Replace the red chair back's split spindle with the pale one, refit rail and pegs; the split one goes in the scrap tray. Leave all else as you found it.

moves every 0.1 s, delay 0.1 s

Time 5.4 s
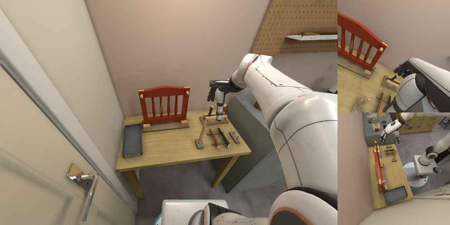C541 R561602377501600500500500600136t521485675i530648677m506649678r482650673l460647646e531535247 E500541

B482479500
B492490500
hold
hold
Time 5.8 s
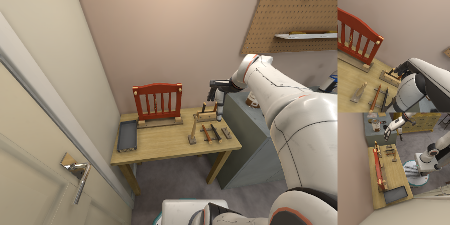C541 R560602377500600500500500600136t521484675i530648677m506649678r482650673l460647646e533536246 E500541

hold
hold
hold
Rm500499500
Ri498500500m500483501r500491501l500499501
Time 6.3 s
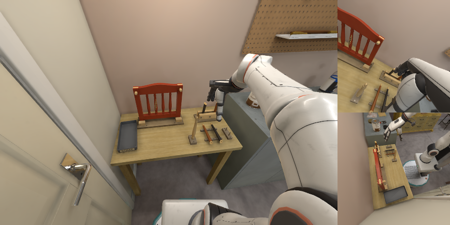C541 R561602377501600500500500600136t521484675i530648677m506649678r482650673l460647646e534535245 E500541

Ri495500500m500439481r500454496l502475509
Ri493500499m502420447r502415462l507432500
Ri494500499m503442438r503427433l510414462
Rm502479457r503464435l506444435
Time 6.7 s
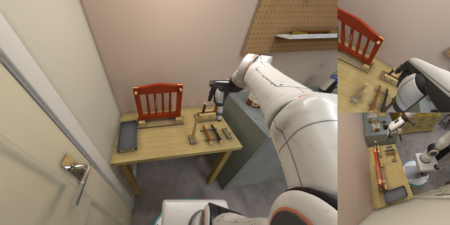C541 R561602377501600500500500600103t521484675i524648676m507571639r484574648l465591651e534535245 E500541

Rm501496483r501493468l501484447
Rm501499492r501499492l500500480
Rm500500494r500501493l501500493
R498499501500498500500t500505501i500488502m500500496l501500495
